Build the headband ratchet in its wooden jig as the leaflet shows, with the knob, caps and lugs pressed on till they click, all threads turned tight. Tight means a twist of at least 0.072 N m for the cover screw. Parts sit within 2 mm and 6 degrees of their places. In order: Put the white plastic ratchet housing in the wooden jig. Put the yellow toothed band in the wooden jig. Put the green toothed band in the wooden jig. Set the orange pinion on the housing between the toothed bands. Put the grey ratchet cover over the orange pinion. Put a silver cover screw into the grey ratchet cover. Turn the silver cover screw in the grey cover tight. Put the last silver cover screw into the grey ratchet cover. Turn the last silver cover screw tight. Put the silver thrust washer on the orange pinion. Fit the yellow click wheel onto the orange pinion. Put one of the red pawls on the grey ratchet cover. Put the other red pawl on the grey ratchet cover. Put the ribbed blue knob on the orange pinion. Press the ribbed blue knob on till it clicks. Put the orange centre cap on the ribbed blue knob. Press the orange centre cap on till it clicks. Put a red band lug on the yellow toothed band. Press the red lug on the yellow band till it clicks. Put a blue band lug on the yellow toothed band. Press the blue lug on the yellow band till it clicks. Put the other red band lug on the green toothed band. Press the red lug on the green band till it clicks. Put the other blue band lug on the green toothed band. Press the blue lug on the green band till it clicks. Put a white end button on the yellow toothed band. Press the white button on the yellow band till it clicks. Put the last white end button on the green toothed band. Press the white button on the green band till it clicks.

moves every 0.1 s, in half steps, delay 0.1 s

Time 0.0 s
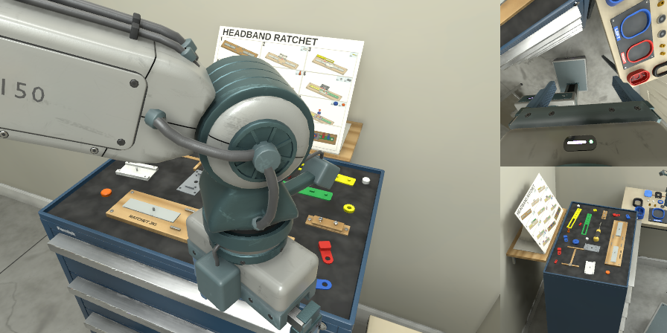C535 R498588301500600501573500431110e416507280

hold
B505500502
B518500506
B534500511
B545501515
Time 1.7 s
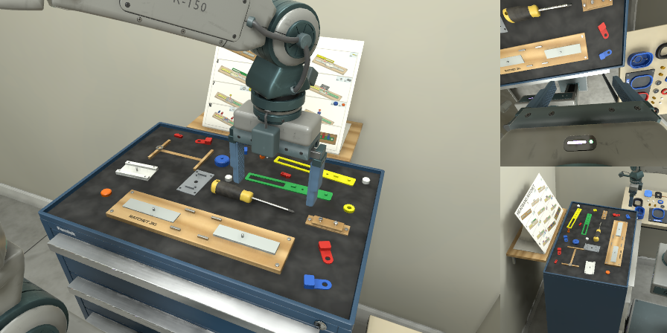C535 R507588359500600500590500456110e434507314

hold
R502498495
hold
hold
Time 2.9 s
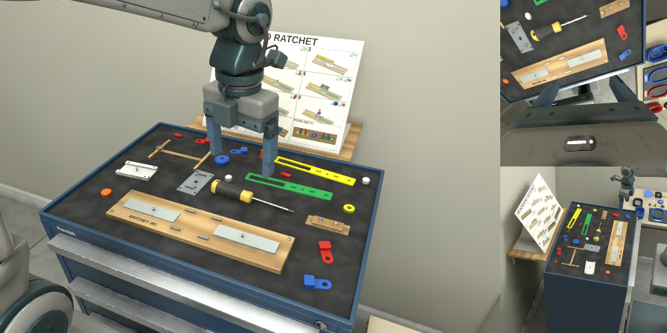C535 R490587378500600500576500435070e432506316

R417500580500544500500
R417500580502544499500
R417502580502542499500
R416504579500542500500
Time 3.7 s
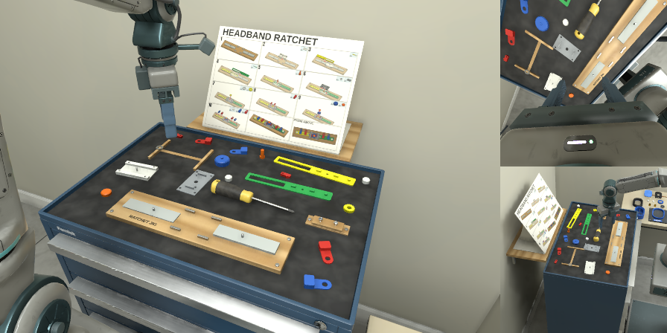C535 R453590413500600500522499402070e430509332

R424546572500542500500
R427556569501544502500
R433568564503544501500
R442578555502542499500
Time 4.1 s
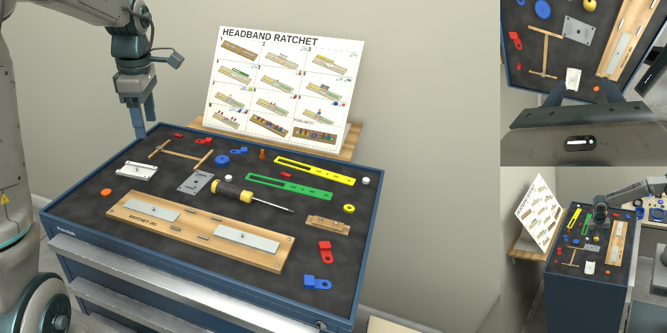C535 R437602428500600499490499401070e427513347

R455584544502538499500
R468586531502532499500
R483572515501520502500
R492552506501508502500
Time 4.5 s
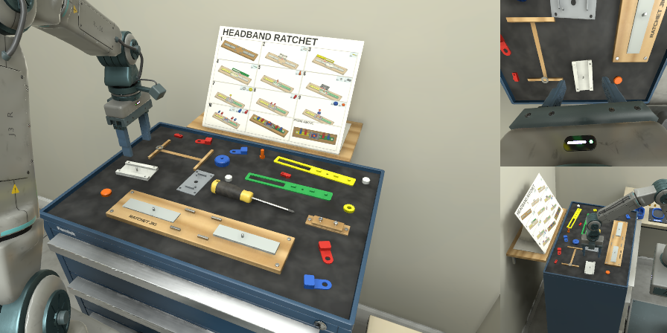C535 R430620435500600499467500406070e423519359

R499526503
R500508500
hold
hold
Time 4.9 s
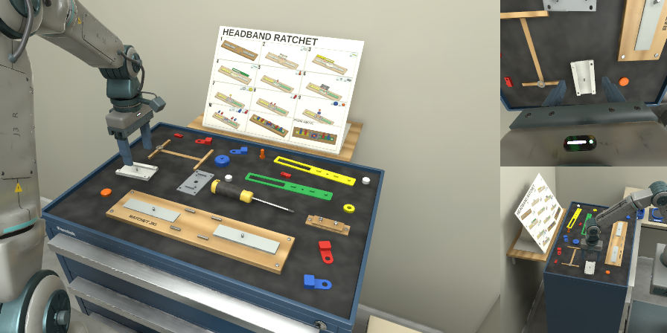C535 R429624435500600500466500406070e423520360

hold
hold
R488506503500496500500
R479516508500494500500
R483530506500494500500
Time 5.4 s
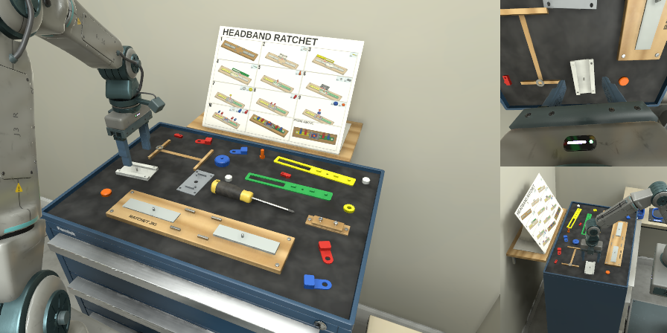C535 R428625436500600500468500405070e423520361

R492540502
R499544498
R500542500
R501532502
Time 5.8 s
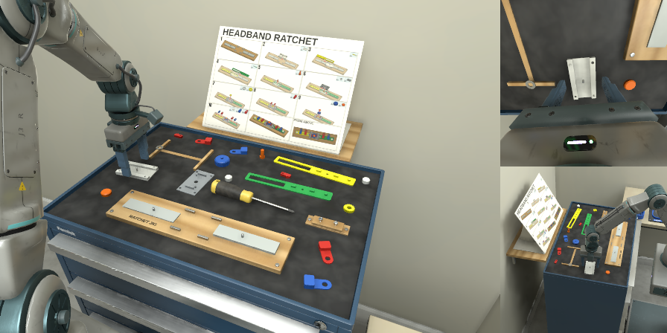C535 R426633436500600500470500405070e422523365

R500522500
R500510500
hold
hold
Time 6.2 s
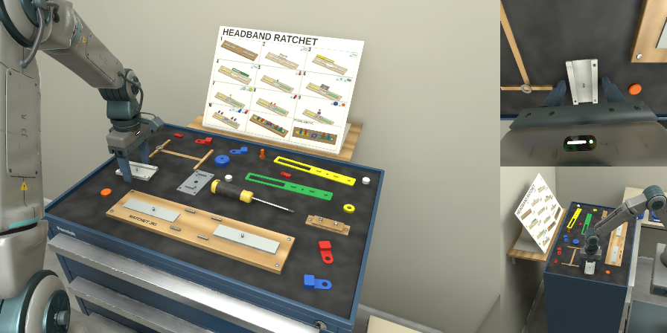C535 R426636436500600500470500405070e422525367

R499506498499500498460
R499506498499500498460
R500506500500500500460
R501506502500500500490
R504492498500500500490
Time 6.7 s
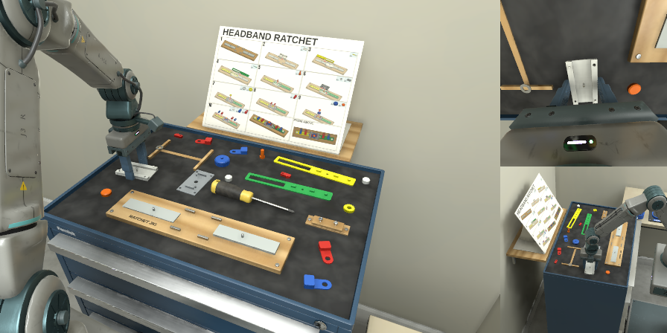C535 R426636436500600500470500405051e422525367

R507466492500502500490
R523444473
R546442444500504500500
R568460420
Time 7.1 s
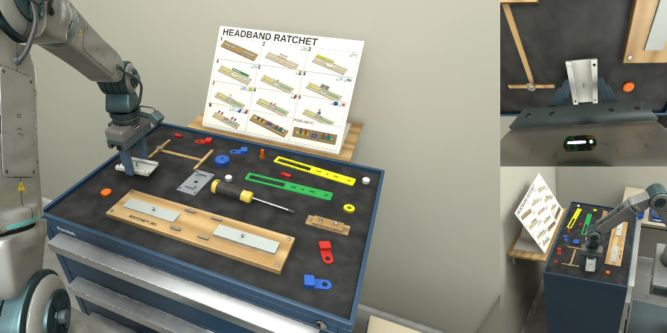C535 R429629432500600500469501405051e424519358

R578482409498504501500
R579496406498506501500
R576500405500506500500
R576498405500506500500
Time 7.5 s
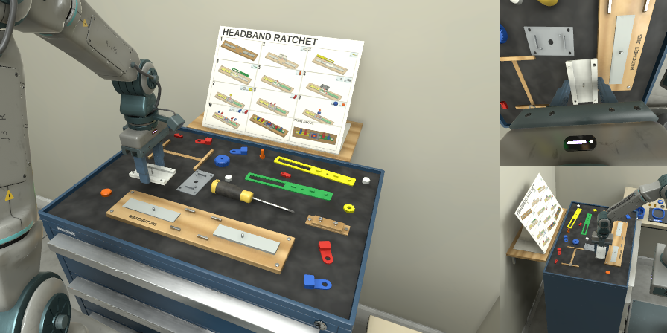C535 R446625412500600500465500406051e430512343

R579498406500506500500
R578502409497504499500
R572504414497504499500
R557514430500504500500
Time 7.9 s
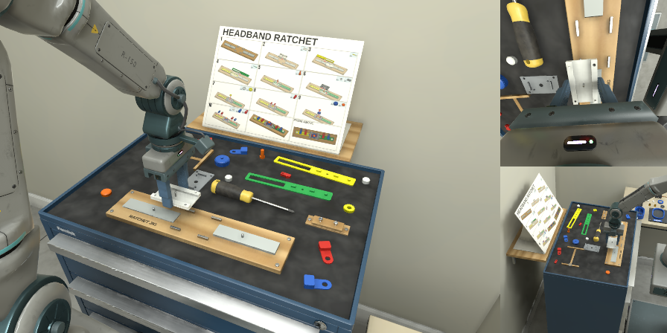C535 R461625395500600501462500408051e432509334

R537526453500504500500
R518528478
hold
R502502499
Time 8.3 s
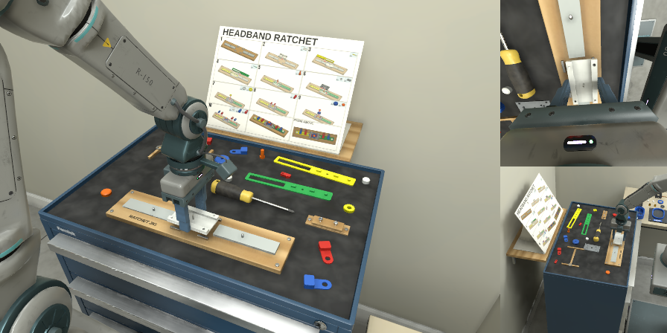C535 R470630384500600500460500409051e435509333

hold
hold
R501502506500498500500
R502504508499496498500
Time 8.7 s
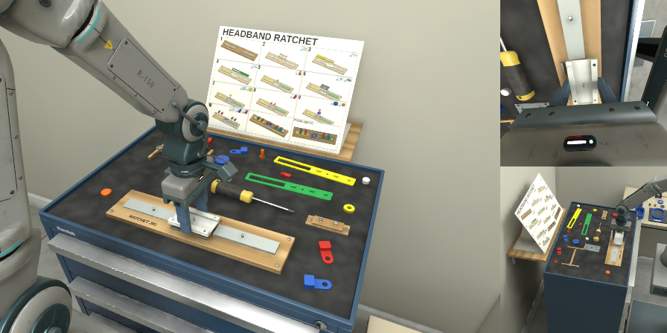C535 R470630383500600500460500408051e435509333

R503504507
R503504505502498499500
hold
R500504500
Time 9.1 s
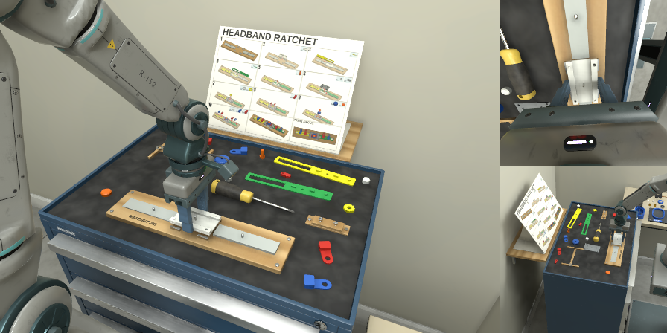C535 R470631385501600500462501408051e435510334

R500508500
R500510500
R500508500
R500508500
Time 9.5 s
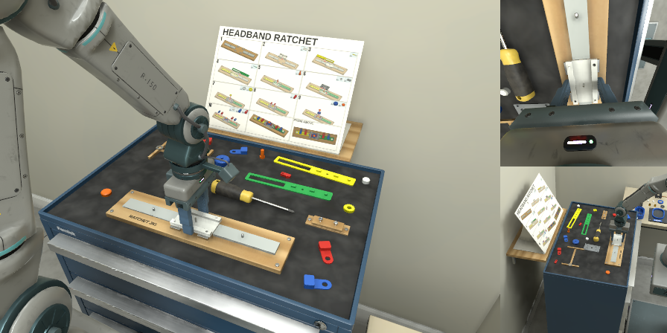C535 R470633385501600501462501408051e436510336

R500506500
R500504500
R500504500500500500500
hold
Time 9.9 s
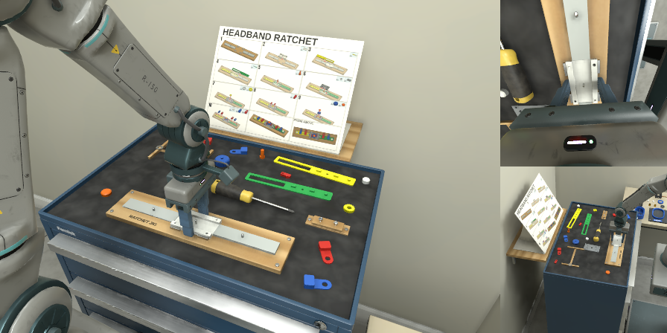C535 R470633385500600501462501408051e436510337

hold
R500504500500500500511
hold
hold
hold
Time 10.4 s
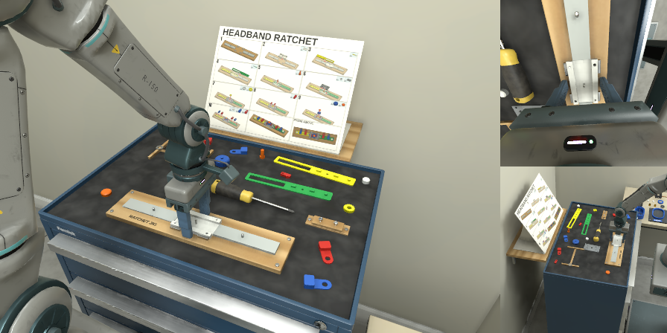C535 R470634385500600500462500408062e436510337

R502490499
R504464503
R524452517
R559464538500502500500
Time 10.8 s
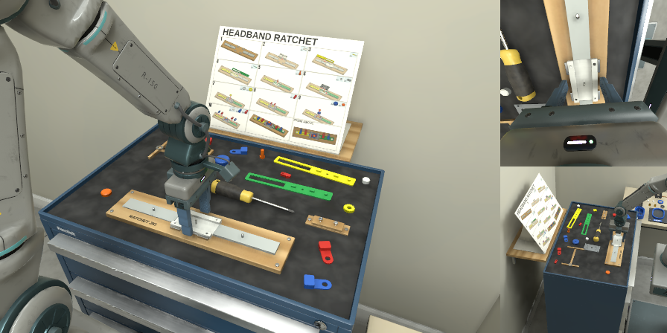C535 R471630386500600500462500408062e435510334

R585484556500504500500
R594496566500504500500
R594500565500504500486
R594500565500504500500
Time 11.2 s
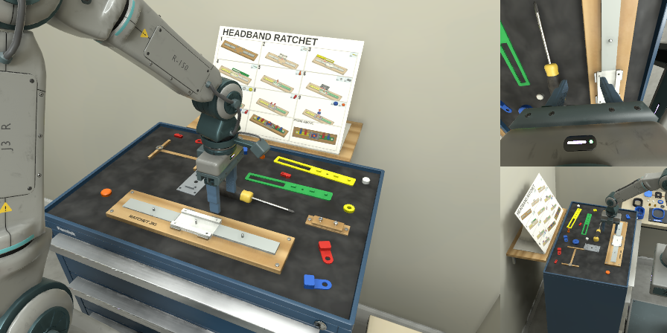C535 R489625398500600500459500409062e443515348

R596500565500504500500
R596500565502504499500
R594502565502504499500
R594502565502504499500
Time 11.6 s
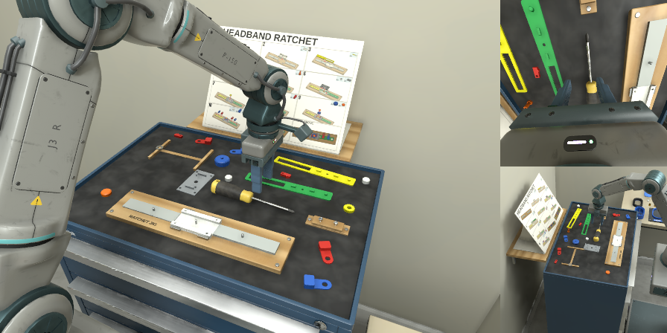C535 R508625411500600500457500410048e452523359

R594502565501504497500
R594500565499504498500
R591500563500504500500
R587504560502504499500
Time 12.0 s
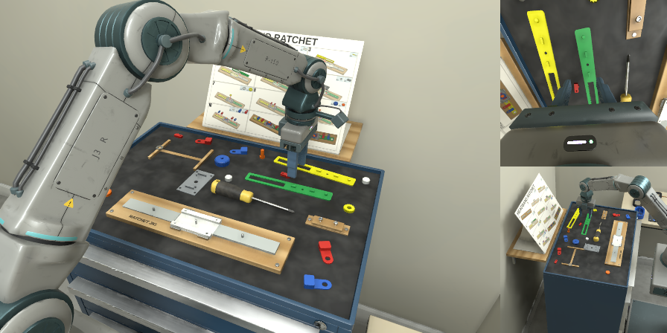C535 R531625427500600499454499411048e470544373

R570510548
R544522532502502499500
R522522518
R510510506
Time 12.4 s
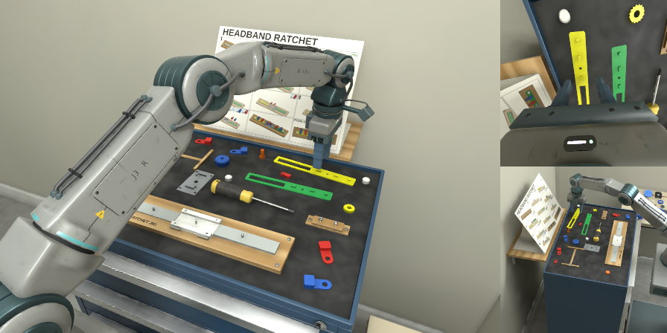C535 R544629436500600500452500412048e479559378

hold
hold
hold
R499516498
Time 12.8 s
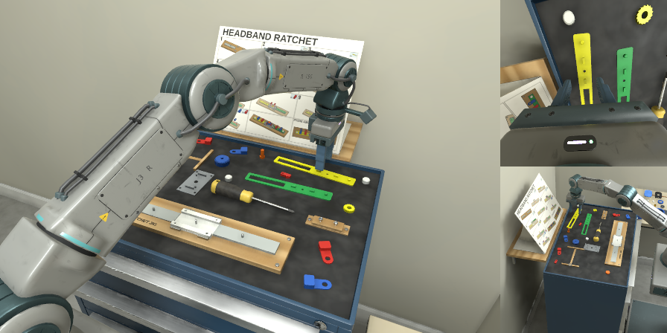C535 R544629436500600500452500412048e480559378

R498530496
R498534496
R499528498
R499520498
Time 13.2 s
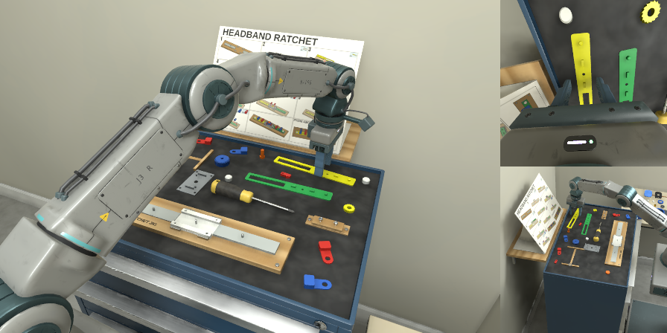C535 R544635435500600500452500412048e479560378

R500512500
hold
hold
R500508500500502500460
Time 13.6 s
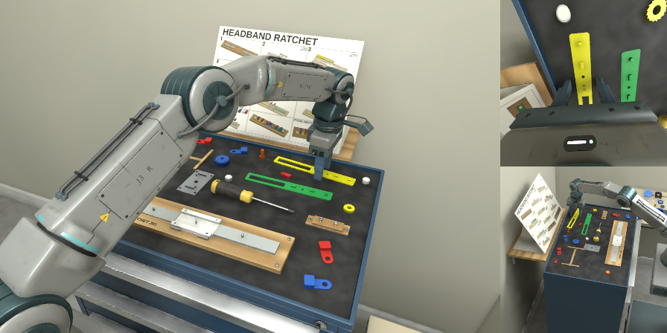C535 R544636435500600501452501412048e480560378

R500508500500502500460
R500508500499500498469
hold
R498494501500498500500
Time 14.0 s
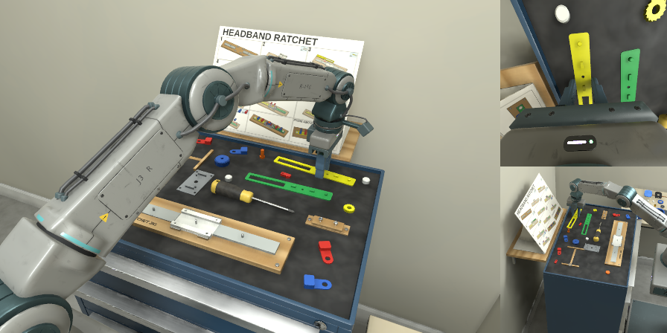C535 R544636435500600501451501413029e479560378

R495472498500496500500
R480450490500476500500
R452442479500446500500
R432456471501426502500
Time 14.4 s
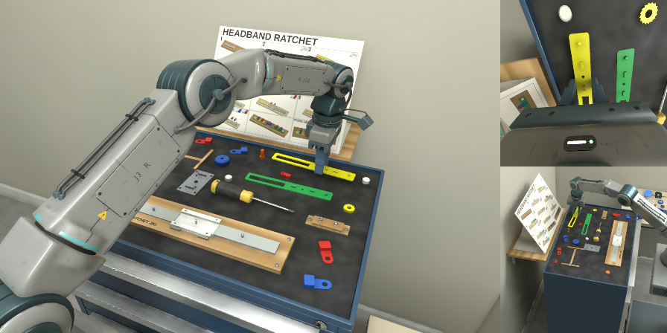C535 R541629434500600501464501407029e475551375

R420476463499418503500
R417492462499418503500
R415498463498418501500
R415500463498418501500
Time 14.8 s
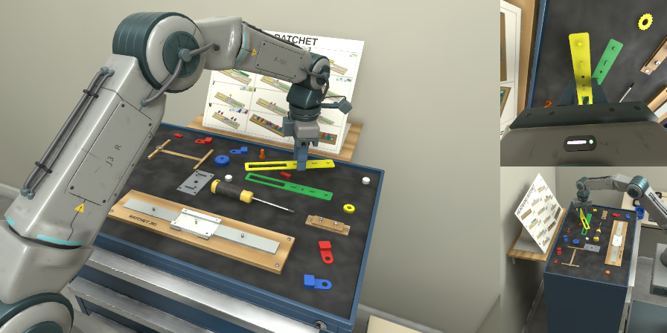C535 R526625427499600501516501401029e468538368

R415500461497418504500
R415498461497418504500
R415498463498418501500
R415500463498418501500
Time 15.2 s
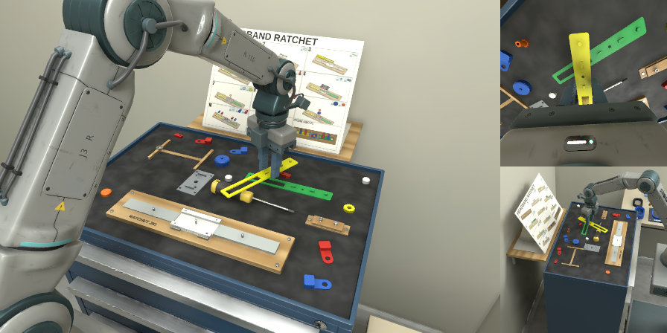C535 R507625419499600499571500429029e460526358

R415500463496420502500
R415500463496420502500
R415500463498418501500
R415500463498418501500
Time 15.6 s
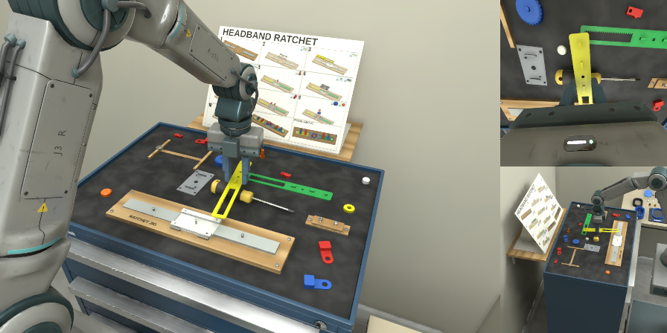C535 R486625410500600497600499491029e451517346

R415498463498418501500
R415498463498418501500
R415500463498420501500
R416500465498420501500
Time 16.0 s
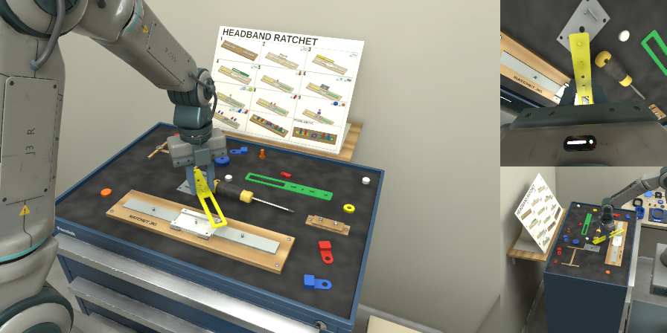C535 R467625402503600497586499551029e443511337

R419502466497422499500
R432508471499432498500
R452520479500448500500
R475520490498468501500
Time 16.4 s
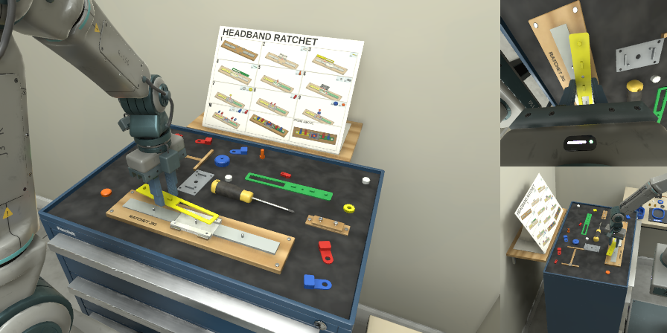C535 R453626395505600498551499586029e437509332

R492512497
hold
hold
hold
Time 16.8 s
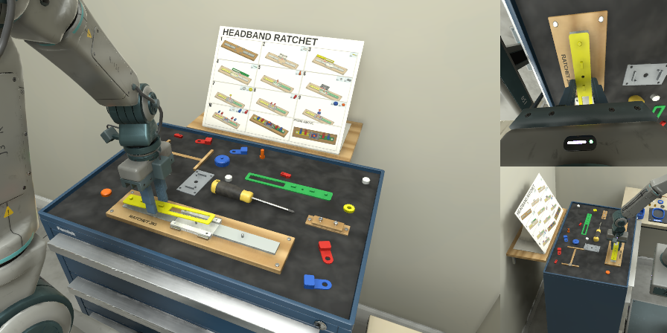C535 R449629394505600498538500592029e437509333

hold
R500502500
R500504500503500501500
R500506500
R500506500500500500500
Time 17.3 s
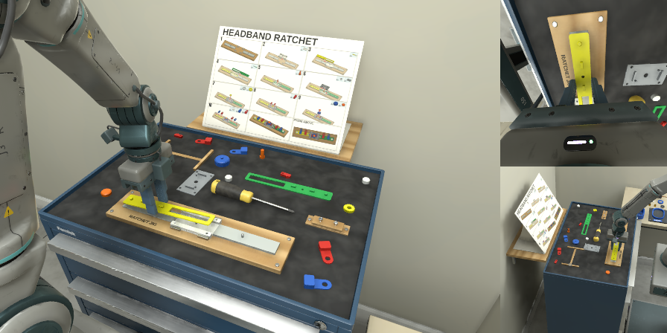C535 R449629394505600499539499592029e437509333

R500506500
R500506500
R500506500
R500504500
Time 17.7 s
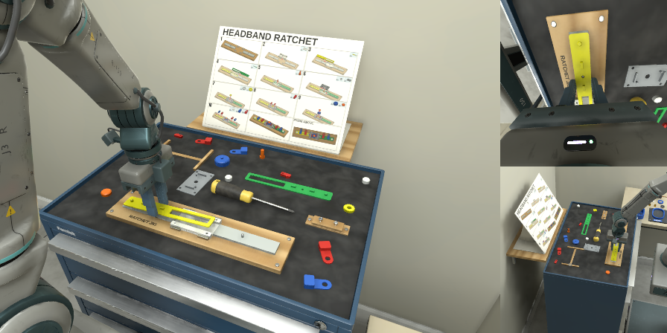C535 R449631394505600498538499592029e438510334

R500502500
hold
hold
R500502500501500502500
R500504500502500504500
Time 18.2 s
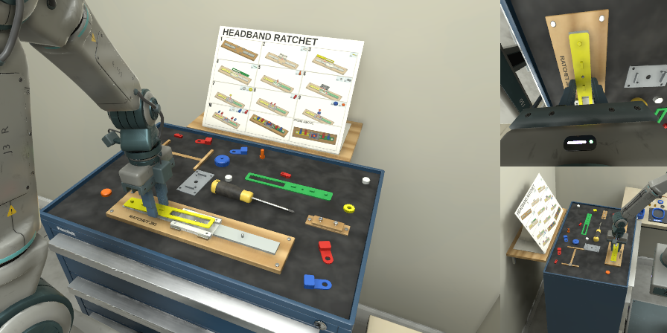C535 R449631394505600499538499592029e438510334

R500506500503500505500
R500506500
R500504500502498504500
R500506500501496502500
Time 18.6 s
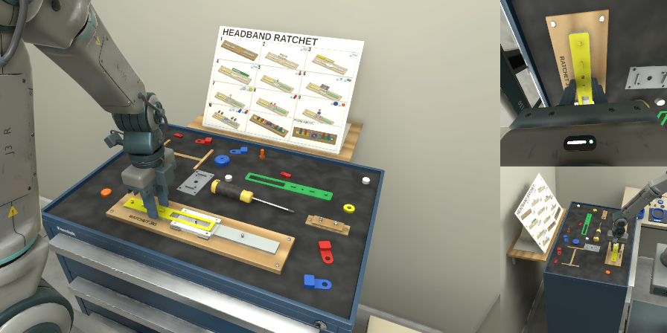C535 R449632394501600500538499592029e439510334

R500504500501500502500
R500502500500506500500
R500502500
R500502500500498500500
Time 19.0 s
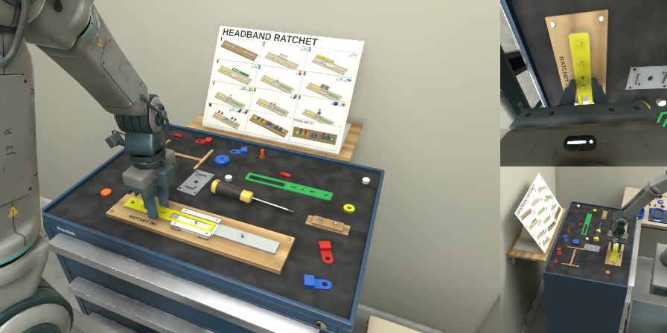C535 R449633394500600501539499592029e440510334

hold
hold
R500502500500500500511
hold
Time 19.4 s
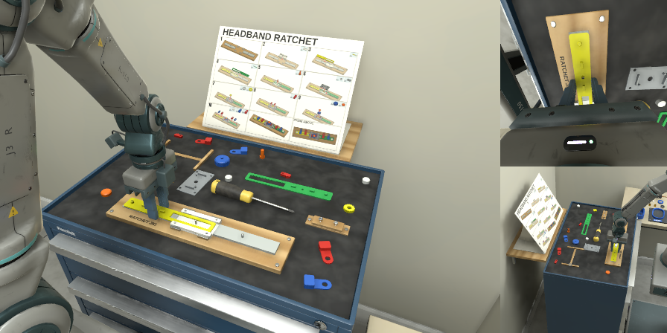C535 R449633394500600501538499592039e440510334

hold
hold
R502496499500502500500
R508476503500512500500
R519458506500526500500
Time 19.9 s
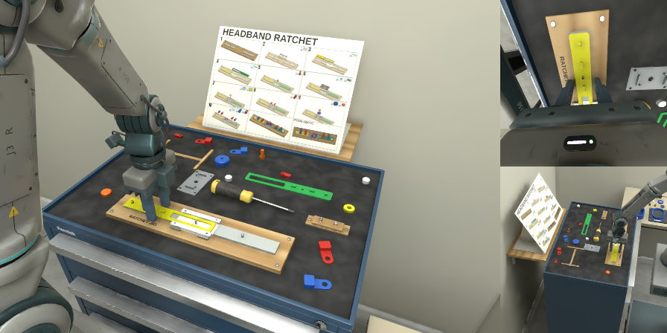C535 R450632394500600500540500592040e439510333

R539462512500550500500
R561478519500572500508
R574490524500582500500
R576498523500584500500
